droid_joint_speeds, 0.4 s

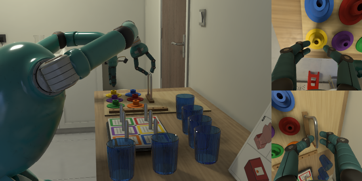R joints 142 17 -88 49 88 -91 85, 643 82 156, 38 -16 -91, 83 -37 41, 14, tips 0 -15 145, 12 15 147, -12 15 147. L joints 119 80 -76 102 -79 91 -62, 531 258 79, 1 0 -100, -38 -92 0, 34, tips 0 27 146, 12 -25 147, -12 -25 146. Torso joints 319. Base. Camera -230 -1306 436, 49 84 -22, 87 -50 -1

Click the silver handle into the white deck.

[-0.03, 0.00, -0.01, -0.01, -0.02, 0.03, -0.01, 1.00, 0.000, 0.015, -0.002, 0.000, -0.013, 0.000, 0.000, -0.013, 0.000, 0.00, -0.01, 0.00, -0.01, 0.00, 0.00, 0.01, 0.73, 0.000, 0.000, 0.000, 0.000, 0.000, 0.000, 0.000, 0.000, 0.000, 0.000, 0.000, 0.000, 0.000]
